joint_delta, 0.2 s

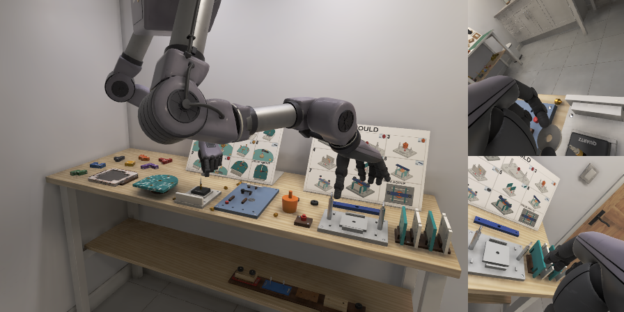R joints -28 25 122 24 -47 -3, 359 -321 221, 13 4 -99, 96 26 14, 96, tips 15 -12 123, 26 105 124, 5 106 125, -16 106 122, -40 102 103. L joints -33 10 111 48 -78 -94, 155 208 87, -1 -2 -100, -1 100 -2, 13, tips 15 -26 108, 22 -64 109, 5 -44 64, -12 -41 58, -27 -39 53. Torso joints 790. Base. Camera -191 -904 511, 36 89 -28, 93 -37 2

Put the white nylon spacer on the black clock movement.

R500499500498500500500t500500500r500500500l500500500 L487527492532518491487t500498499i500504499m500500501r500500500l500500500 B500500500
